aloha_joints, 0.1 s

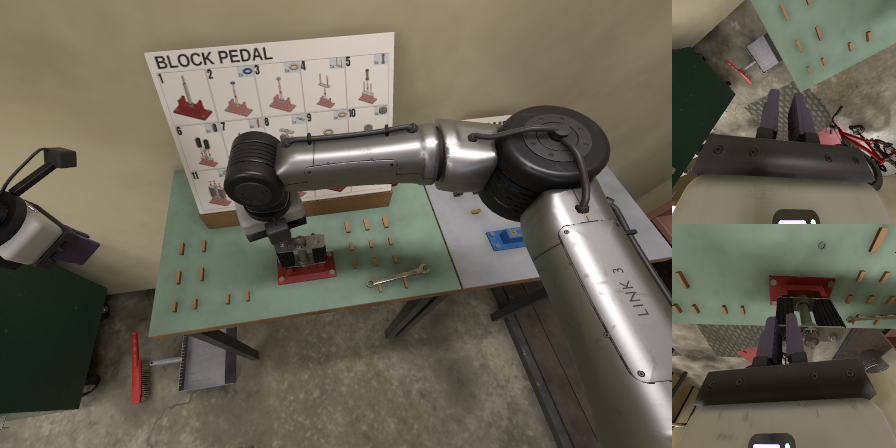R joints 93 9 -97 92 93 -84 70, 484 53 138, 0 0 -100, 23 -97 0, 9. L joints 109 69 -106 115 96 -79 5, 470 345 203, 13 -11 -98, -65 -76 0, 15. Torso joints 273. Base. Head -8 60. Camera 226 -10 605, 49 -7 -87, -14 -99 0
[1.908, 1.206, -1.853, 2.009, 1.679, -1.377, 0.085, 0.16, 1.624, 0.158, -1.691, 1.612, 1.623, -1.461, 1.220, 0.10, 0.273, 0.000, 0.000, 0.000, -0.144, 1.049]

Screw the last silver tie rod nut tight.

[1.910, 1.206, -1.852, 2.007, 1.681, -1.380, 0.083, 0.16, 1.638, 0.164, -1.707, 1.618, 1.632, -1.438, 1.438, 0.17, 0.272, 0.000, 0.000, 0.000, -0.144, 1.049]
